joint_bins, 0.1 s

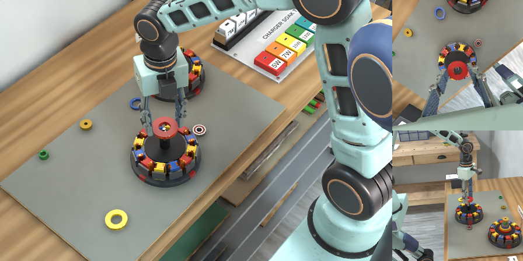R joints 7 17 15 112 -5 52 40, 459 40 145, 0 0 -100, -50 -87 0, 56. Torso joints 306. Base. Camera -116 623 1106, 41 -49 -77, -77 -64 0

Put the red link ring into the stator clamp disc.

127 131 127 131 127 123 129 86 128 128 128 128
